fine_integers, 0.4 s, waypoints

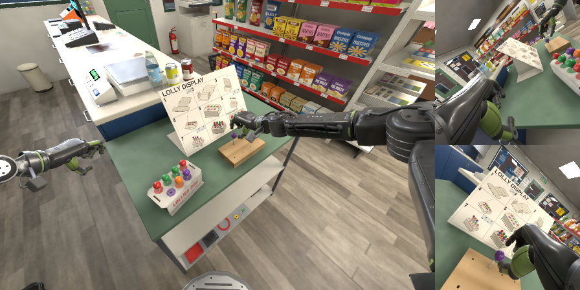R 650 -63 899, 30 25 -92, 71 58 39, 22, tips 15 21 124, 15 73 125, 7 44 74, -10 40 66, -21 39 60. L 457 417 927, 33 -17 -93, -83 42 -37, 28, tips 16 -17 107, 16 -77 108, 6 -44 74, -10 -41 66, -22 -39 59. Base. Camera 103 4 1382, 69 2 -72, 2 -100 0
64985,-6257,89945,12520,26468,5321,2234,1507,2094,12404,1534,7304,12538,658,4352,7394,-986,4008,6627,-2113,3894,5969,45749,41687,92683,-15249,24724,-4793,2811,1566,-1699,10678,1600,-7669,10790,618,-4351,7438,-988,-4055,6614,-2183,-3932,5912,0,0,0

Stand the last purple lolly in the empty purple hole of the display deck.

65691,-5633,87732,12509,26447,5327,2276,1517,2037,12404,1531,7339,12536,657,4352,7368,-992,4007,6612,-2094,3935,5951,45752,41719,92683,-15249,24724,-4797,2822,1511,-1744,10676,1626,-7616,10744,620,-4352,7448,-997,-4108,6546,-2159,-3948,5931,0,-3,-3
